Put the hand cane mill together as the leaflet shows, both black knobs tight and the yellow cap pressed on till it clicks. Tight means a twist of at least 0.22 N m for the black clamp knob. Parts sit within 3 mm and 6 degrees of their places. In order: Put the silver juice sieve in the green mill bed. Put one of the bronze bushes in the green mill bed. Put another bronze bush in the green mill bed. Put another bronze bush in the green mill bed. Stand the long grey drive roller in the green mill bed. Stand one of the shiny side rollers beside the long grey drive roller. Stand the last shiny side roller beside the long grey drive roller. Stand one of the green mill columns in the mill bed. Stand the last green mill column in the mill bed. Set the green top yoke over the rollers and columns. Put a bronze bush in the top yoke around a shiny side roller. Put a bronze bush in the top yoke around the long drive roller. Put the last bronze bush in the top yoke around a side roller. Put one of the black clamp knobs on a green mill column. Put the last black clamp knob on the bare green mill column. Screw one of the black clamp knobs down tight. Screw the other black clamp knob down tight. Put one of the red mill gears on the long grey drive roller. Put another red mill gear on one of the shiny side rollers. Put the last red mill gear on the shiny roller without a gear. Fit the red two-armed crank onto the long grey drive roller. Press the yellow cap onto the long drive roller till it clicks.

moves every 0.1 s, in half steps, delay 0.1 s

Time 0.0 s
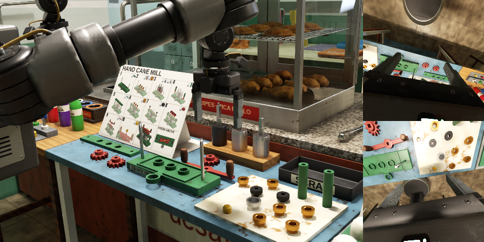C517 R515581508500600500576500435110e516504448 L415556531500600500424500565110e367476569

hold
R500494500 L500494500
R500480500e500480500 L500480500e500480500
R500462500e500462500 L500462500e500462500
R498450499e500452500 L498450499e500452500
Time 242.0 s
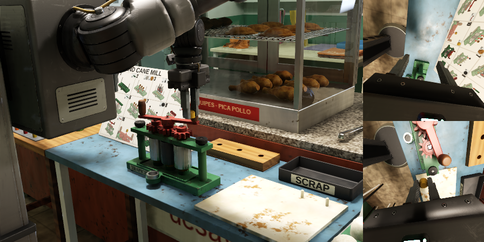C517 R498579526500600500570500572021e544488491 L430580596500600500570500571070e383489628

R443476596e437476581
R445500593
R453526578
R466542558
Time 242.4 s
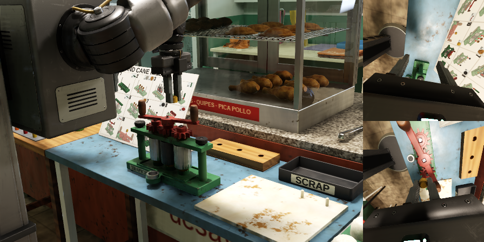C517 R486575545500600499570501572021e532483507 L430580597500600500570500571070e383488628

R478544537
R490530521
R495514509
hold
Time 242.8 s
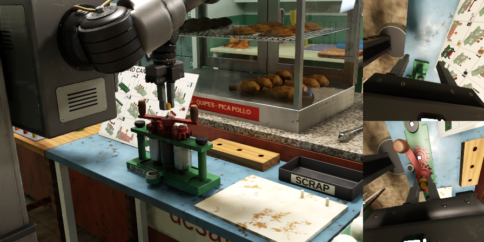C517 R482582552500600500570500572021e526489516 L431580597500600500570500571070e383489628

hold
hold
R501506498
R501514498
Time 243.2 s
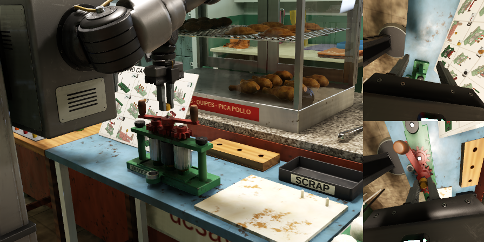C517 R482583552500600500570500572021e526490517 L430580596500600500570500571070e383489628

R501516498
R501516498
R501516498
R500520500
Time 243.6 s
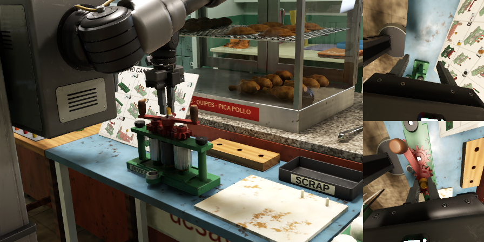C517 R482586552500600500570500572021e526492517 L430580596500600500570500571070e383489628

R500520500
R500518500
R500512500
hold
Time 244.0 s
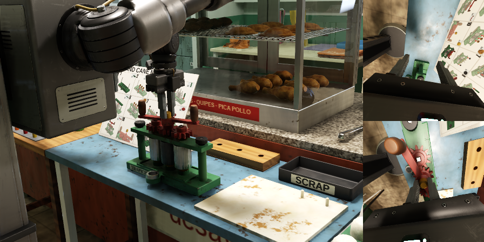C517 R482589552500600500570500572021e527495518 L430579596500600500570500571070e383488628

hold
hold
R500506500
R500500500
R500498500
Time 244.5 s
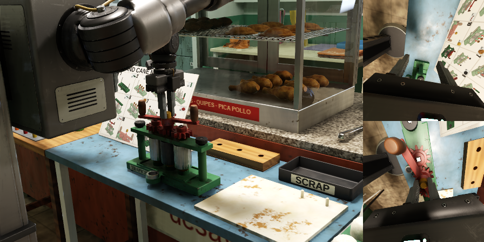C517 R482589552500600500570500572021e527495518 L430580596500600500570500571070e383489628

R500496500
hold
hold
R500500500
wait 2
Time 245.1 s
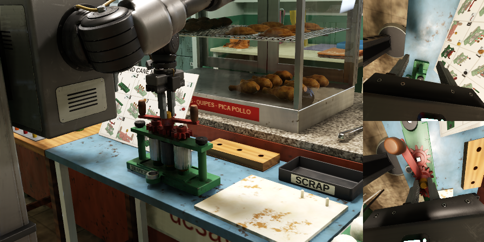C517 R482589552500600500570500572021e527495518 L430579596500600500570500571070e383488628

hold
R500500500500500500514
R500500500500500500511
hold
hold
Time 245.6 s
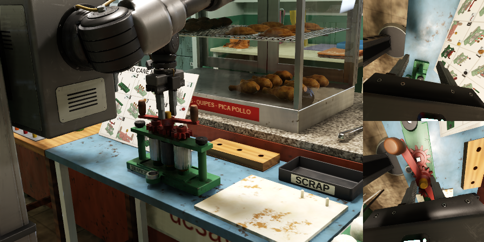C517 R482589552500600500570500572032e527495518 L430580596500600500570500571070e383489628

R498492499
R498476499
R507462492500500500540
R524460479500500500540
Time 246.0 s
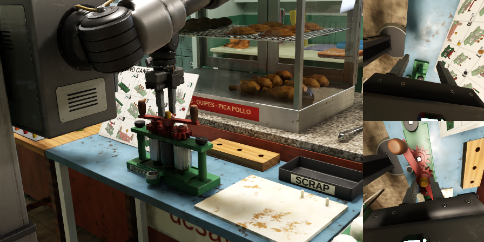C517 R482586552500600500570500572032e526493518 L430580597500600500570500571070e383489628

R541462459500500500540
R556460445500500500540
R567456436500500500540e548462415
R569456433500500500528e539446404
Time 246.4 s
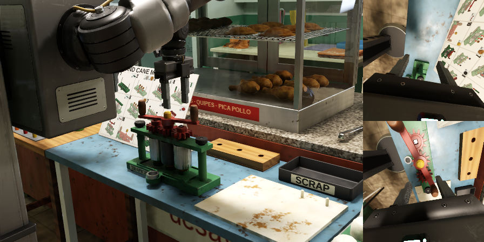C517 R491577544500600500570500572069e533487508 L430580597500600500570500571070e383489628

R569458433e533446401
R562464438e531464407
R552476447
R541494459
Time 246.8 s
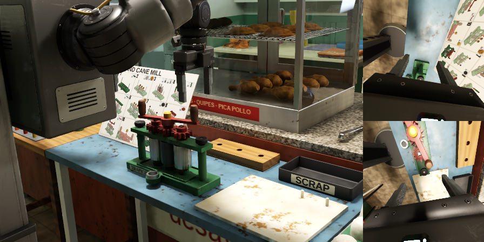C517 R504570530500600501570500572090e541478488 L430580596500600500570500571070e383488628

R528504474
R513506488
hold
hold
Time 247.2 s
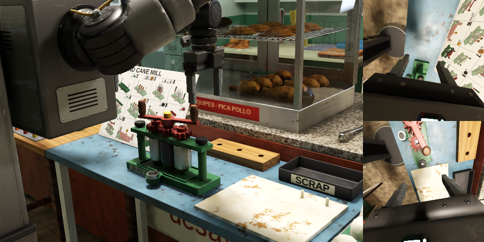C517 R509570526500600500570500572090e544479480 L431580596500600500570500571070e383489628

hold
hold
hold
hold
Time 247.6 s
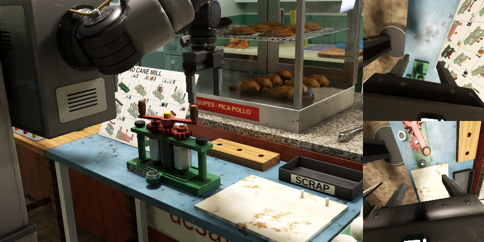C517 R509570526500600500570500572090e544479480 L430580596500600500570500571070e383489628

hold
hold
hold
hold
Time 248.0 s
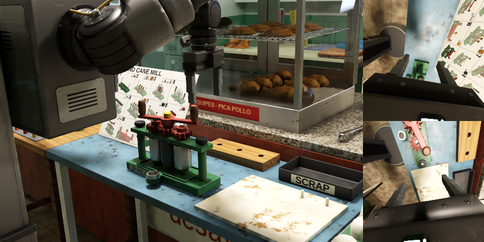C517 R509570526500600500570500572090e544479480 L430580596500600500570500571070e383489628

hold
hold
hold
hold
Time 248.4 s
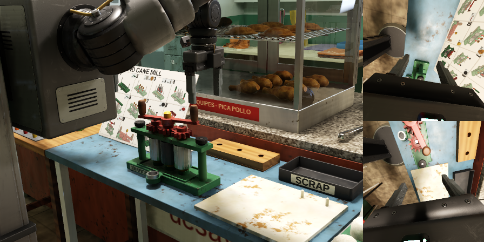C517 R509570526500600500570500572090e544479480 L430580596500600500570500571070e383489628

done
